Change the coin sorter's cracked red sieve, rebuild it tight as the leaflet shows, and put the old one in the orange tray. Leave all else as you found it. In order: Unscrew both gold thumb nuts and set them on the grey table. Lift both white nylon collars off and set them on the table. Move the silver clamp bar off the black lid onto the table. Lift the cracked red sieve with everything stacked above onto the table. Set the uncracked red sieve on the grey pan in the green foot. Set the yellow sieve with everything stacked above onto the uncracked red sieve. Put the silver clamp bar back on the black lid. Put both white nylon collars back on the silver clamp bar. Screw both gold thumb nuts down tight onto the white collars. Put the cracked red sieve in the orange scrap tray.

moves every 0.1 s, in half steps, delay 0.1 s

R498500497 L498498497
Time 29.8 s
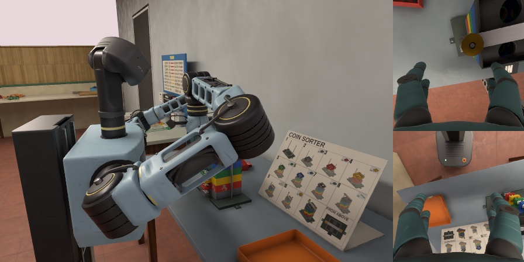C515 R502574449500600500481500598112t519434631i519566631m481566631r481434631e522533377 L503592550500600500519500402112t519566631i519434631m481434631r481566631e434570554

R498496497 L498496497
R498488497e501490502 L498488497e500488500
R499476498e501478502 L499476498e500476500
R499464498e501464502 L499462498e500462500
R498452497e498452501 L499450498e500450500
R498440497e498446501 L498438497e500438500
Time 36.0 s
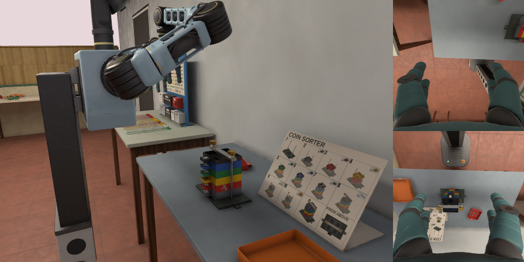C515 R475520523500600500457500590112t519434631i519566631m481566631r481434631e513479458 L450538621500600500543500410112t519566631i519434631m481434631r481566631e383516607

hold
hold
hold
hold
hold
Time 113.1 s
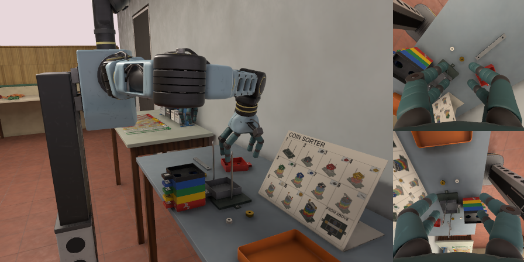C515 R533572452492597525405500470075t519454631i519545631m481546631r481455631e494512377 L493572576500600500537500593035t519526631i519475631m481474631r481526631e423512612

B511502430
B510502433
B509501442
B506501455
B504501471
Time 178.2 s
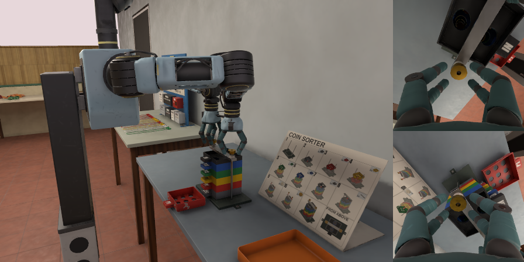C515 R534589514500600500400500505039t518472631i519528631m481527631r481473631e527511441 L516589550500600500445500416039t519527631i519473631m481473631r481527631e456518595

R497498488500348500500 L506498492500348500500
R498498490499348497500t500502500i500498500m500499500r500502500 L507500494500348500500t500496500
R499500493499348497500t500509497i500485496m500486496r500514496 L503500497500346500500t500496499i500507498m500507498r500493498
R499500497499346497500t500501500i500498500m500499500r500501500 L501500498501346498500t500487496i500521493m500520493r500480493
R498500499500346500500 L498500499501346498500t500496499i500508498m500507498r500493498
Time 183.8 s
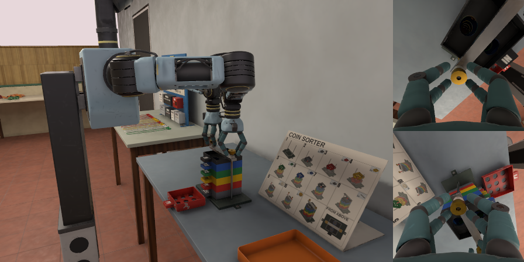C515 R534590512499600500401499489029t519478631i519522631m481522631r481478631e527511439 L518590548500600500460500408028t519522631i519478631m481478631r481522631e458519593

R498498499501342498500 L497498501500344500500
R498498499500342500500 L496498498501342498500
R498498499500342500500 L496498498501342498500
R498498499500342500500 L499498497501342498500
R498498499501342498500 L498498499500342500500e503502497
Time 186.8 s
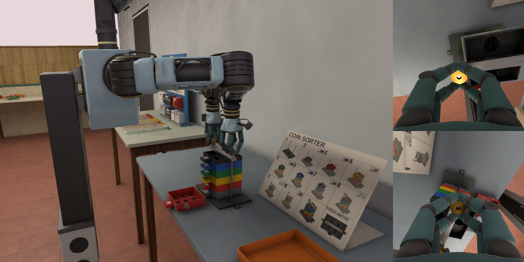C515 R534590512500600500420500439000t520493630i519507630m481505629r481495629e527511439 L518590549500600501512501401000t520503629i519494630m481497628r481506630e458520594

R499500497499658502500 L498502499499656502500t499504501m500496501r500501500
R499500497500656500500t499499501m500502501r500497502 L498502499499656502500i500499500
R499500497500656500500 L498502499499656502500t499503501m500495502r500501501
R497500497500656500500i500501501r500497501 L498502499500658500500i500499501
R496500498500656500500 L498502499500658500500
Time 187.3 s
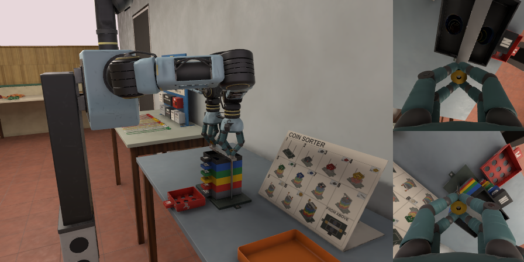C515 R534590512500600500410500543000t519492631i519508630m481507630r481494630e527510439 L518590549500600500418500443000t520507630i519493630m481496629r481507630e458518594

R496500498500648500500t500499500m500501501r500497501 L498502499500648500500t499500501r500499500
R498500499500608500500t500496500i500504501m500504501r500495501 L496502498500608500500t499503501i500497500m500495501r500503500
Rt500491500i500510501m500510501r500489501 Lt499510502i500491501m500489502r500509501
Rt500488501i500513501m500513501r500486501 Lt499514501i500487501m500486502r500513501
R498500499t500490500i500512500m500512500r500487500 L497500501t500513500i500488500m500486501r500512500
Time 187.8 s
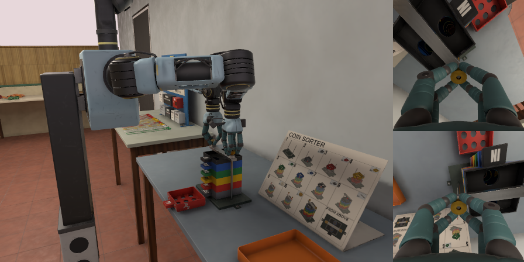C515 R534590512500600500476500597007t519488631i519511631m481511631r481490631e527510439 L518590548500600500404500528005t519510631i519489631m481491630r481510631e458518594

Ri500508500m500507500r500492500
Ri500504500r500497500 Lt500503500i500497500m500496500
Ri500501500 Li500499500r500501500
hold
R498498499500474500500 L498498499500474500500t500499500
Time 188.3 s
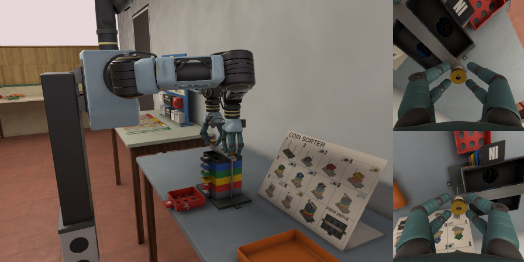C515 R534590512500600500479500598028t519478631i519522631m481522631r481478631e527510439 L518590549500600500405500531029t519523631i519478631m481478631r481522631e458518594

R498498499500428500500 L498498499500428500500
R498500499500384500500e501502503 L499500497500384500500e503496497
R496500498500358500500 L497500497500356500500
R496500500500348500500 L496498498500348500500
R496500500500344500500 L496498498500344500500
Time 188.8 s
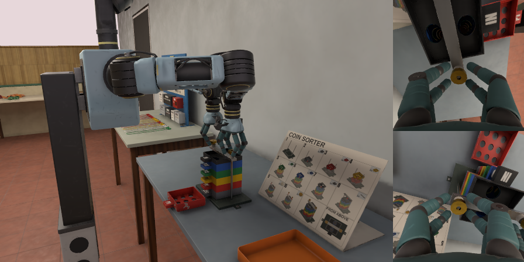C515 R534590512500600500426500568028t519478631i519522631m481522631r481478631e527511439 L518590548500600500405500470028t519522631i519478631m481478631r481522631e458518594

R496500498500344500500 L496498498500344500500
R496498498500344500500e501500503 L498500499500344500500e500506500
R498498499500344500500 L498498499500344500500
R498498499500344500500 L498498499500344500500
R498500499500344500500 L498498499500344500500
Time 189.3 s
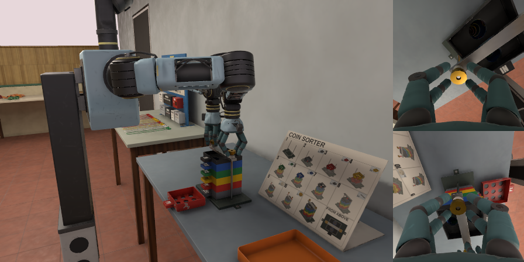C515 R534590512500600500406500466028t519478631i519522631m481522631r481478631e527511439 L518590548500600500482500402028t519522631i519478631m481478631r481522631e458519594

R496500498501344498500 L498498499500344500500
R498500499503344499500 L498498499502344501500
R498498499503344499500e500500500 L496498498502344501500
R499498497500344500500 L496500498502344501500
R499498497500344500500 L496500498500344500500
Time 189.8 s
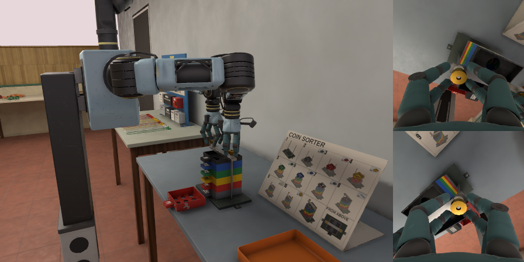C515 R534590512500600500487500401028t519478631i519522631m481522631r481478631e527512439 L518590549499600500579500439028t519522631i519478631m481478631r481522631e458520594

R496500498500344500500 L498500499501344498500
R498500499500344500500 L498498499500344500500
R498500499502344501500 L498498499502344501500
R498500499502344501500 L498498499500344500500
R498500499502344501500t500511500i500488500m500488500r500512500e502500501 L498498499500344500500t500488500i500512500m500512500r500488500
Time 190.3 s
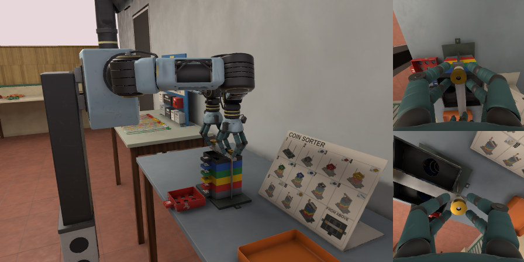C515 R534590512500600500582500442028t519478631i519522631m481522631r481478631e527512439 L518590549500600500591500542028t519522631i519478631m481478631r481522631e457521594

R496498498501344498500 L498498499500344500500t500495498i500507498m500508497r500493498e503504497
R496498498501370498500t500504500i500496500m500496500r500504500 L496500498500370500500t500483493i500525489m500527488r500475489
R496498498500416500500t500510496i500484493m500483493r500516493 L498498499500414500500t500495500i500505500m500506500r500495500
R498500499500486500500t500521488i500468480m500468480r500532480 L498498499500486500500t500499502i500500502m500496502r500500502
R498500499500560500500t500531480i500456465m500457464r500543465 L498498499500560500500t500496499i500509497m500509497r500490497
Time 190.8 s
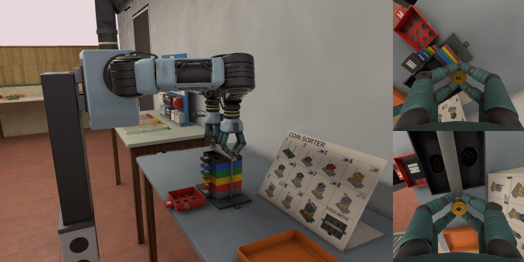C515 R534590512500600500596500526003t519490629i519509629m481508629r481492629e527512439 L518590548500600500525500597001t519509629i519492628m481492628r481508628e457522594

R496498498500616500500m500462466 L498500499500614500500t500479487i500531479m500532478r500468479
R496496498500646500500t499521487i500467473m500466471r500531474e499498506 L496500498500644500500t500473482i500539469m500540469r500462469
R496496498500656500500t498519489i500469475m500467473r500529477 L497498501500654500500m500534472r500465471
R496498498500656500500t498518489i500470476m500467474r500527479 L497496501500656500500t498484490i500531476m500529478r500469476
R496498498500656500500t498516490i500471478m500469476r500525481 L497498501500656500500t498488494i500529480m500524483r500471480
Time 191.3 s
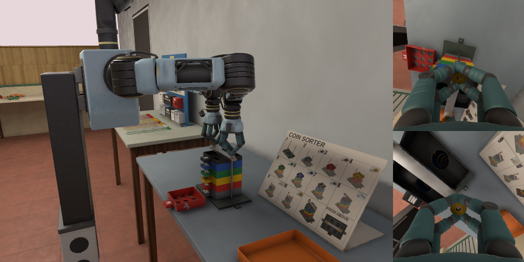C515 R534590512500600500586500449000t520496626i519504628m481505629r481499626e527512439 L518590548500600500587500549000t520501625i519495628m481499626r481505628e457522594

R496498498500656500500t498514492i500474482m500472480r500523484e499496506 L499498502500656500500t498491496i500526483m500521487r500474483
R496498498500658500500t498513494i500477485m500475483r500520487 L499498502500658500500t498493497i500523486m500517489r500477485
R496498498500658500500t498511495i500479487m500477486r500518489 L500498500501658498500t498495498i500519489m500514492r500481489
R496498498500658500500t498510496i500482489m500480488r500516491 L500498500499658497500t498498500i500513494m500509496r500487494
R497498501499656502500t498508496i500485491m500483490r500513492 L500498500498658499500t498500501i500508496m500505498r500491496
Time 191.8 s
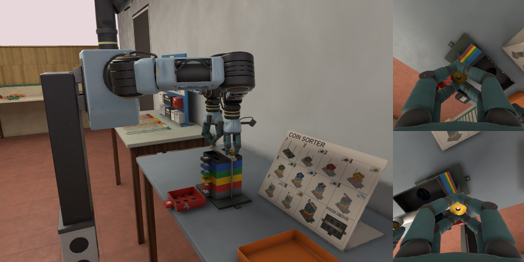C515 R534590512500600500494500400000t520496628i519503628m481504628r481498627e527512439 L518590548499600500584501445000t520502627i519496629m481499627r481505629e458521594

R497500501499656502500t498506498i500488494m500487493r500510495 L500500500500656500500t498502501i500505498m500501499r500495498e503488499
R498500499499656502500t498504499i500493497m500491496r500506497e499494506 L498500499500656500500t499503502i500503499m500499500r500497499
R498500499500656500500t498501500i500496499m500495498r500503499 L499500497500656500500t499503502i500501500m500498501r500499500
R498500499500656500500t498500501i500499500m500498499r500501500 L498500499500658500500t499504502m500497501
R498500499500658500500t499499501i500501500m500499500r500499501 L499500497500658500500i500499500r500501500
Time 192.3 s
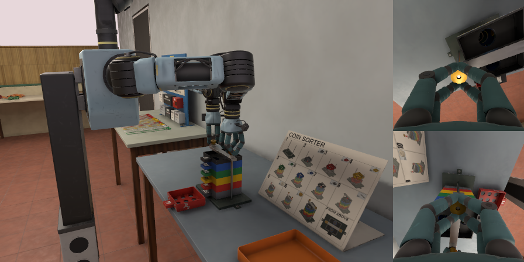C515 R534590512500600500409500459000t520495629i519504629m481505629r481497628e527511439 L518590549500600500490500400000t520504629i519494630m481497628r481506630e458518594

R498500499499658502500t499499501 L498502499500658500500t499504501m500496501
R498502499499658502500t499498501i500502501m500501500r500498501 L498502499499656502500t499503501r500501500
R499502497499656502500i500502501r500497501 L498500499499656502500m500496502r500502501
R497502497500656500500t499498501i500503501m500502500 L498500499499656502500t499502501i500499501m500496502
R497502497500656500500t499498501m500502501r500496502e499494506 L498500499500658500500m500496502
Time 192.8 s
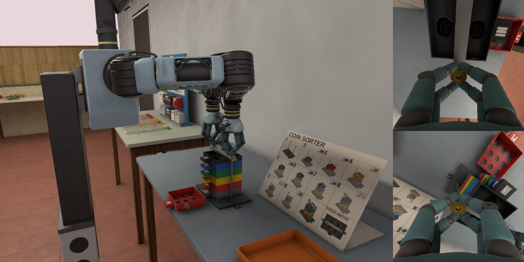C515 R534590512500600500422500563000t520493630i519505629m481506629r481496629e527511439 L518590549500600500407500463000t519507630i519492630m481496629r481507630e458518594

R496502498500630500500t499497501i500504501m500503501r500495502 L498502499500630500500t499503501i500498501m500495502r500502501
R496502498500584500500t499493501i500508502m500508502r500490503 L496502498500584500500t499507501i500494501m500490502r500507501
Rt499488500i500514501m500513501r500485502 Lt499512501i500488501m500486502r500512501
R496500498t500488500i500514501m500514501r500485502 Lt500512500i500488500m500486501r500513500
Ri500511500m500511500r500487500 Lt500510500i500491500m500488500
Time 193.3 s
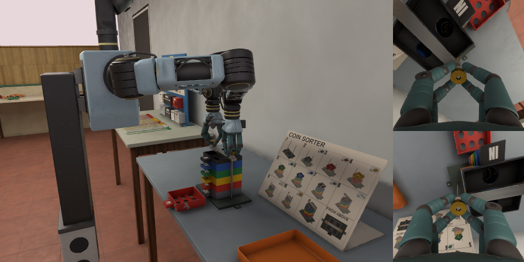C515 R534590512500600500480500598014t518484631i519514631m481514631r481486631e527510440 L518590548500600500405500531015t518516631i519485631m481485631r481515631e458518594

Rm500506500r500493500 L498498499t500504500m500494500
Ri500502500r500497500 Lm500498500r500502500
hold
R498500499500492500500r500501500 L498498499500492500500
R498500499500452500500 L498498499500452500500
R498500499500404500500 L496498498499404497500e500498500
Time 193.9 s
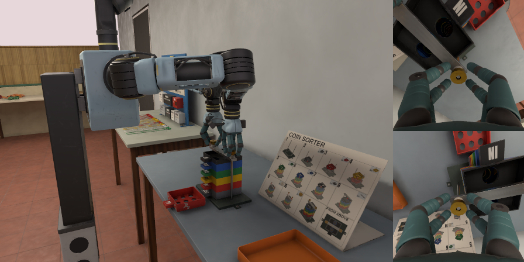C515 R534590512500600500479500598028t519478631i519522631m481522631r481477631e527510439 L518590548500600500405500531028t519522631i519478631m481478631r481522631e458518594

R499498497500366500500 L496500498499366497500
R499498497500350500500 L496500498500350500500
R498498499500346500500 L497500501500346500500
R498498499500344500500 L498498499500344500500
R498498499500344500500 L498498499500344500500
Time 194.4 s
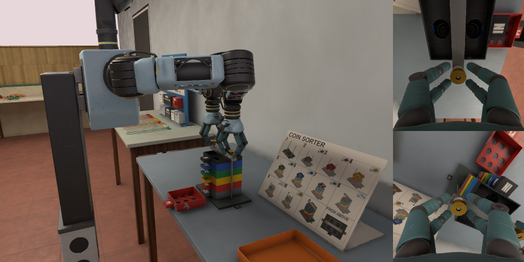C515 R534590512500600500414500551028t519478631i519522631m481522631r481478631e527511439 L518590548500600500413500451028t518522631i519478631m481478631r481522631e458518594

R498500499500344500500 L498498499500344500500
R498500499500344500500 L498498499500344500500e501504498
R498498499500344500500 L496500498500344500500
R498498499502342501500 L496500498500344500500
R496498498502342501500 L496500498500344500500
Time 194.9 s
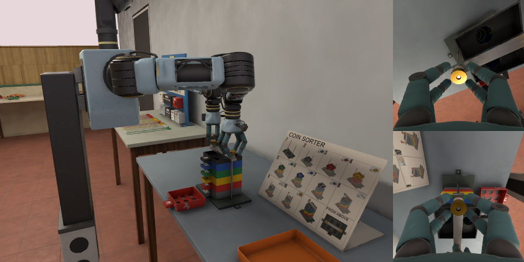C515 R534590512499600499415499447028t519478631i519522631m481522631r481478631e527512439 L518590548500600500503500400028t518522631i519478631m481478631r481522631e458519594

R496498498503342499500e499500502 L498498499500342500500e501510498
R496498498503344499500 L498498499500342500500e500502500
R498498499501344498500 L498498499500344500500
R498498499500344500500 L498500499500344500500
R498498499500344500500 L498498499500344500500
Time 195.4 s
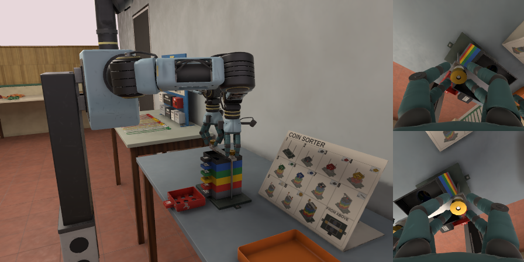C515 R534590512500600500508500400028t519478631i519522631m481522631r481478631e527512439 L518590548500600499590500457028t518522631i519478631m481478631r481522631e457520594

R498500499500344500500 L498500499500344500500
R498500499502344501500 L496500498500344500500
R499500497502344501500t500505500i500495500m500494500r500506500e502500501 L496500498500344500500t500494500i500506500m500506500r500494500
R499498497502344501500t500511500i500489500m500488500r500512500 L498498499500344500500t500494500i500506499m500506499r500494499
R499498497500352500500t500511500i500489500 L498498499499352502500t500485494i500524490m500524490r500477490
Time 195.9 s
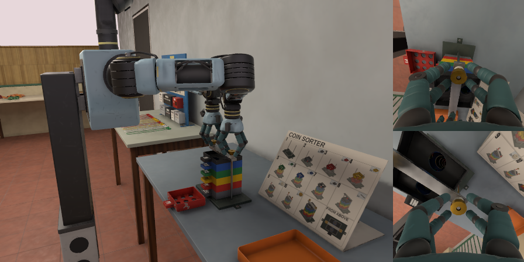C515 R534590512500600500592500461026t519479631i519521631m481522631r481479631e527513439 L518590548501600500580500560026t518521631i519479631m481479631r481521631e457522594

R498498499500390500500t500509497i500486495m500486495r500514495 L498500499499390502500t500495500i500505500m500505500r500495500
R498500499500446500500t500503500i500497500m500496500r500503500 L498500499500446500500t500497501i500502501m500502501
R496500498500524500500t500509496i500486494m500486494r500514494 L498498499500524500500t500497500i500505499m500506498r500495499
R496498498500590500500t500518491i500474485m500474485r500526485 L496500498500590500500t500480489i500529482m500529482r500471483
R496498498500632500500t500519490i500473483m500473483r500528483 L498500499500632500500t500476485i500536475m500536475r500464475
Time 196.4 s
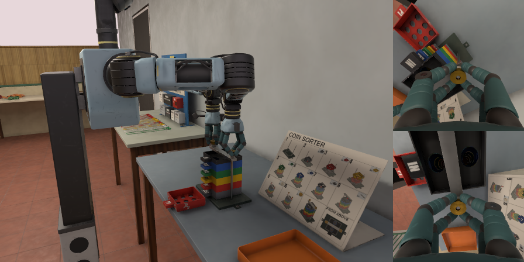C515 R534590512500600500597500524002t519491630i519509630m481508630r481492630e527512439 L518590548500600500528500596006t519511630i519490630m481489630r481511630e457523594

R498498499500652500500r500524484e501496503 L498498499501650498500t500477485i500534473m500534474r500466474
R496496500500656500500t499513493i500479487m500480487r500520487 L497494501501656498500t499480487i500534472m500531475r500467473
R497496501498656499500t498511495i500481489m500482489r500518489 L497494501501658498500i500534471m500531474r500466471
R498496499498656499500t498507497i500486493m500487493r500513493 L497496501500658500500t498484490i500534473m500528478r500467473
R498496499498656499500t498505498i500489495m500490495r500510495 L499496502500656500500t498486492i500531476m500524482r500469477
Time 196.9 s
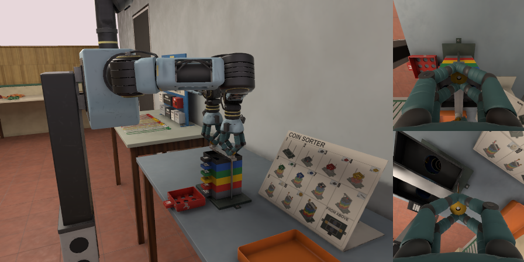C515 R534590512499600500573501432000t520496628i519505628m481503628r481498628e527512439 L518591548500600500596500529000t520501625i519495628m481500625r481506629e457522594

R498498499499658497500t499503499i500493497m500494497r500506497e501496503 L500496500500656500500t498489494i500528480m500521485r500472480e505486498
R498498499499658497500t499501500i500495499m500496499r500503499 L500498500501656498500t498491496i500525484m500518489r500475484
R498498499500658500500t499500500i500498499m500499499r500501499 L500498500501658498500t498493497i500522487m500515491r500478487
R498498499500656500500t499499500i500499500m500500501r500499500 L498498499501658498500t498495498i500519489m500513493r500481489
R498500499500656500500t499499500i500499500m500501500r500498500 L499498497500658500500t498497499i500514493m500509496r500485493
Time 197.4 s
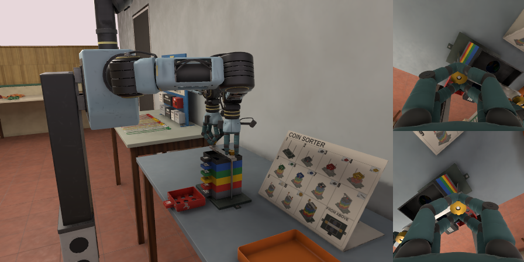C515 R534590512500600500473500404000t520494629i519506629m481504629r481496629e527512439 L518590549500600500570500429000t520501626i519496628m481500626r481505629e458520594

R498500499500656500500t499499501i500500501m500501501r500498501e499494506 L499498497500656500500t499499501i500510496m500505499r500490496
R500500500500658500500t499499501i500501500m500502500r500498501 L499498497500656500500t499501502i500506498m500501500r500494498
R499500497500658500500t499499501m500502501r500497502 L499500497500656500500t499503501i500504498m500499500r500496498
R499500497500658500500i500501500 L499500497500658500500t498504501i500502499m500498501r500498499
R499500497499656502500t499499500i500501501m500502501 L498500499500658500500t498504501i500501499m500497501r500499499
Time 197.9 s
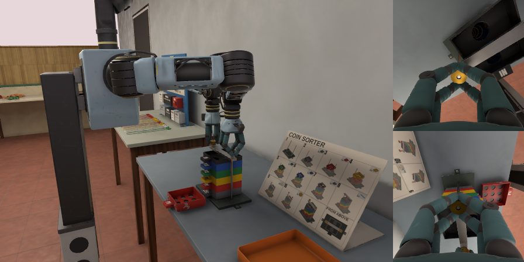C515 R534590512500600500402500480000t519492630i519507630m481506629r481495629e527511439 L518590549500600500469500405000t520503628i519494630m481498628r481506629e458519594

R499500497499656502500r500497501 L496500498500658500500t499504502i500500499m500496502r500500501
R499500497499656502500 L496500498500656500500t499504502i500499500
R497500497498656499500e499496506 L496500498500656500500t499504502m500495502r500501501
R496500498498650499500i500502501m500502501 L498500499500648500500
R496500498500608500500t500497501i500505501m500505501r500495501 L498500499500608500500t499506501i500497500m500492502r500505500
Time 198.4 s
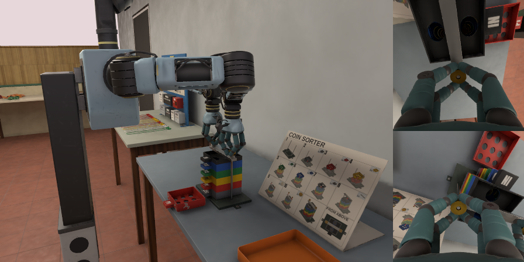C515 R534590512500600500437500578000t519491630i519507630m481507630r481493630e527511439 L518590549500600500401500484000t520506630i519492630m481497629r481506630e458518594

R498500499500560500500t500491501i500510501m500510501r500489501 Lt499511501i500491501m500486502r500511501
Rt500488501i500514501m500513501r500486501 Lt499514501i500487501m500482503r500514501
R499500497500506500500t500490500i500512500m500511500r500487501 L499500497t500512501i500488501m500484502
Rr500492500 Lt500506500m500490501r500507500
Ri500503500r500497500 Li500497500m500496500
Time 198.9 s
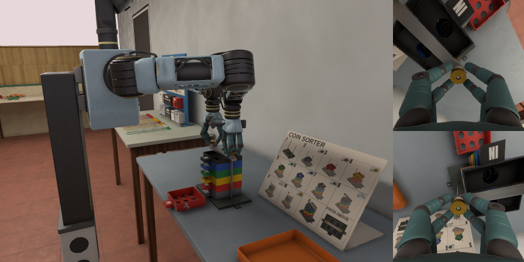C515 R534590512500600500479500598023t519480631i519519631m481519631r481481631e527511440 L518590548500600499405500531023t518520631i519481631m481482631r481519631e458518594

hold
hold
R496498498500452500500t500495500i500505500m500505500r500495500 L498498499501452498500t500505500i500495500m500495500r500505500e503496497
R496498498501404498500 L498498499501406498500
R496498498501364498500 L496498498501366498500m500496500
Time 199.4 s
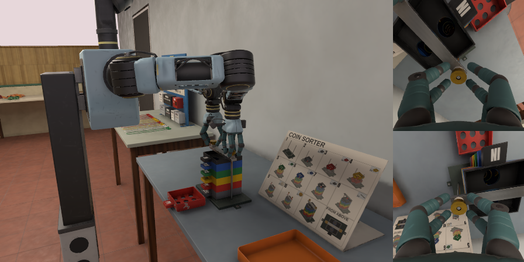C515 R534590512500600500469500595032t519476631i519524631m481524631r481476631e527511439 L518590548500600500402500520032t519524631i519476631m481476631r481524631e458518594

R497498501501352498500t500498500 L496500498500352500500
R497498501500348500500m500501500 L496498498500346500500r500501500
R497498501500346500500 L498498499500346500500
R498498499500346500500 L498498499498346499500e500502500
R498498499500346500500e499500502 L498498499498346499500
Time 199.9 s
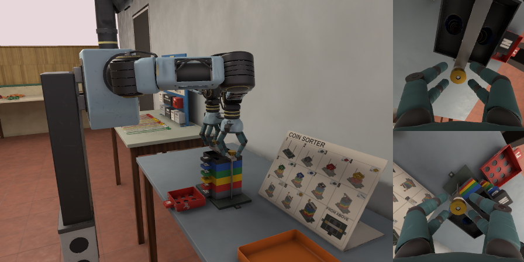C515 R534590512500600500402500522038t519473631i519527631m481527631r481473631e527511439 L518590548500600500432500426038t519527631i519473631m481473631r481527631e458519594

R496498498500346500500 L498498499498346499500
R496498498501346498500 L498498499500346500500
R494498499501346498500 L496498498500346500500
R494498499501346498500 L493498495500346500500
R490498498500346500500e499498506 L492498492500346500500
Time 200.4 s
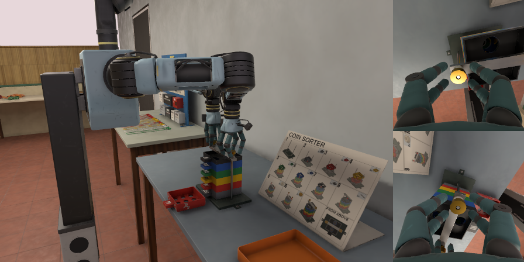C515 R534590512500600500434500425038t519473631i519527631m481527631r481473631e527512439 L518590548500600500533500405038t519527631i519473631m481473631r481527631e458519594

R488498497500346500500 L493498490500346500500
R488498493500346500500 L499498488500346500500
R490498489500346500500 L501500487500346500500
R494498484500346500500 L507500488500346500500e512504488
R498498484500346500500 L510500491500346500500
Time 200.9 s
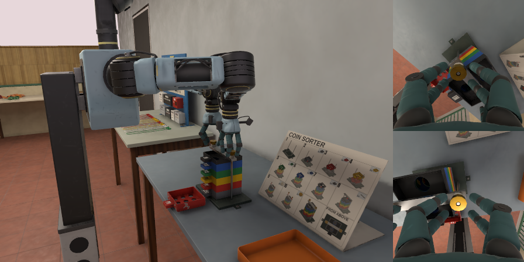C515 R532590511500600500535500406038t519473631i519527631m481527631r481473631e527511438 L518590546500600500599500484038t519527631i519473631m481473631r481527631e458521593

R504498482500346500500 L515498496500346500500
R507498484500346500500e499496487 L516498498500346500500
R514500484500346500500e500494491 L515498505500346500500
R516500488500346500500 L516498509501346498500
R519498495500346500500 L511498516499346497500
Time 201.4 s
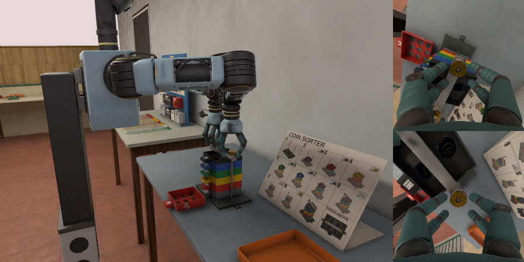C515 R534590508500600500599500487038t519473631i519527631m481527631r481473631e527511435 L521590546500600500561500579038t519527631i519473631m481473631r481527631e460522591

R519498502500346500500 L506498520499348497500
R517498510500346500500 L498498523498346499500
R513498515500354500500t500506500i500494500m500494500r500506500 L494498524498354499500t500494500i500506500m500506500r500494500
R510498513500394500500t500512500i500488500m500488500r500512500 L493498516500394500500t500488500i500512500m500512500r500488500
R504498506500440500500t500512500i500488500m500488500r500512500 L494498508500440500500t500488500i500512500m500512500r500488500
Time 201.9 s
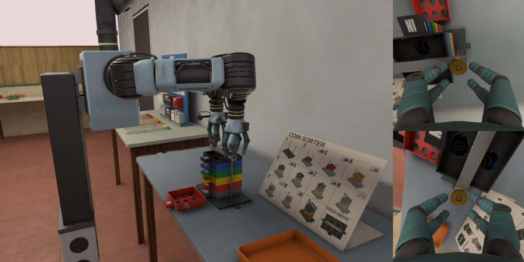C515 R537590509500600500561500580033t519476631i519525631m481525631r481475631e527512436 L522590550501600500461500592033t519524631i519475631m481475631r481524631e459524592

Rt500509497i500486495m500486495r500514495 Lt500496499i500508498m500508498r500493498
Rt500521489i500466482m500470483r500530483 L498500499t500484492i500528486m500524487r500476487
Rt500532479i500452463m500459467r500541467 Lt500471483i500545469m500538472r500462472
R498498499501506498500t500533479i500451461m500465470r500535470 L499500497500506500500t500466478i500549460m500540466r500460466
R494498493501538498500t500535478i500449458m500466471r500534471 L501498494500538500500i500548461m500532473r500468473e504492495
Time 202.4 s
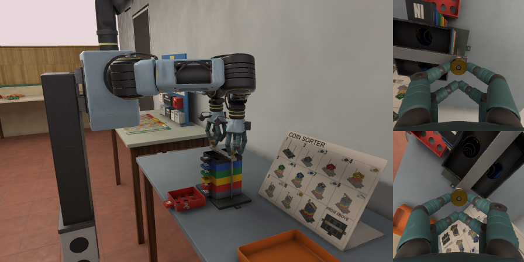C515 R538590509500600500546500589021t519482630i519520631m481505625r481495625e527513437 L522590551500600500446500584021t519519630i519481631m481495625r481505625e458525593

R490498489500576500500t500535479i500450459 L501498487500576500500t500465479i500550460m500533472r500467472
R486498487500606500500 L502498481500606500500
R484498486500618500500 L501498478502620501500i500550459
R481498489500622500500e500496496 L496498479502622501500
R480498491500624500500e500494500 L494498480503624499500
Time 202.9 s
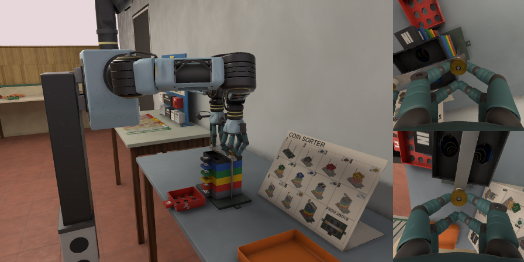C515 R536590508501600500587499550021t519483630i519519631m481504625r481495625e527512435 L523590548500600500501500600021t519518629i519481631m481495625r481505625e459524592

R478498495502624501500e500494500 L489498480502624501500
R479498497502624501500 L487498481500624500500
R479498502501624503500 L483498484502622501500
R481498505499624502500 L482498486500622500500
R482498507499624502500 L479498488503624499500
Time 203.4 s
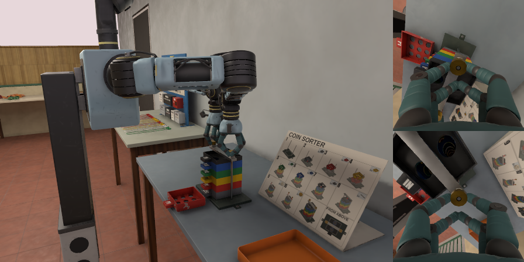C515 R532590508500600500594500467021t519482630i519519631m481504625r481495625e527511434 L521590545500600500576500564021t519518629i519481631m481495625r481505625e460523591

R483498510500624500500 L477498492503624499500
R484498511500624500500e500498515 L476498494503624499500
R487498514500624500500 L477498498502624501500
R491498516500624500500 L477498503500624500500
R493498516500626500500 L478498506500622500500
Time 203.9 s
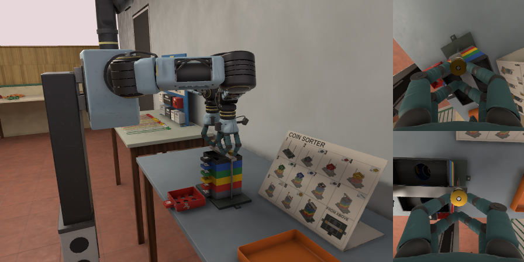C515 R530590510500600500536500407021t519482630i519519631m481504625r481495625e527511437 L517590544500600500599500484021t519518629i519481631m481495625r481505625e459521592

R497498516502626501500 L479498508500622500500
R500498515502626501500 L482498512502624501500
R504498515501624498500 L483498514500624500500e491484511
R505498513500624500500e497498521 L486498516500624500500e492488509
R508498512500624500500 L490498517500624500500e488488512
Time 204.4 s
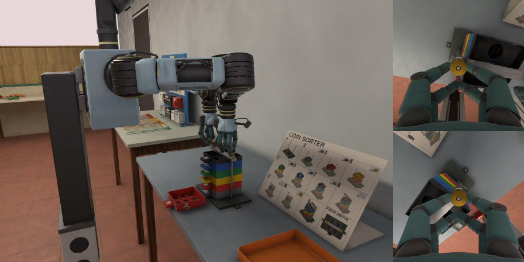C515 R530590514500600500453500412020t518482630i519519631m481504625r481495625e527512440 L514590546500600500552500415020t519518629i519481631m481495625r481505625e457520594

R511498509500626500500 L492498518501624498500
R512498507500626500500 L496498520501624498500
R514498504500626500500 L500498520501624498500
R515498500500626500500 L503498519500624500500
R514498498500622500500 L505498518502622501500
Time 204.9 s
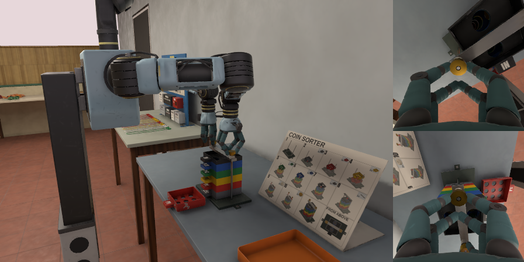C515 R533590516500600500402500478020t518482630i519519631m481504625r481495625e527512443 L514590550501600500469500405020t520518629i519481631m481495625r481505625e455518597

R512498497500604500500 L507498514502604501500
R508498497500582500500 L507498510500582500500
R503498497498552499500 L502498505500550500500
hold
L497498501
